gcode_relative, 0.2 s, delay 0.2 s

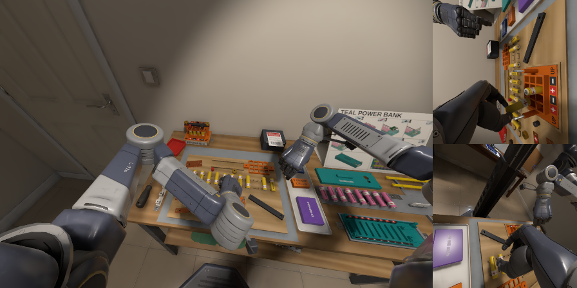R 468 -233 987, 0 0 -100, -76 65 0, 10, tips 15 29 124, 16 65 125, 7 43 74, -10 40 66, -21 39 59. L 372 29 965, 34 55 -76, -81 59 6, 4, tips 16 -34 124, 16 -61 125, 7 -45 63, -10 -43 56, -22 -41 51. Base. Camera 116 9 1458, 72 9 -69, 13 -99 0

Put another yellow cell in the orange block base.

T1 G91 G1 X0.0 Y0.0 Z0.0 A0.0 B0.0 C0.0 S10.3
T2 G91 G1 X-3.2 Y-1.8 Z-15.6 A1.3 B2.2 C-0.5 S0.0
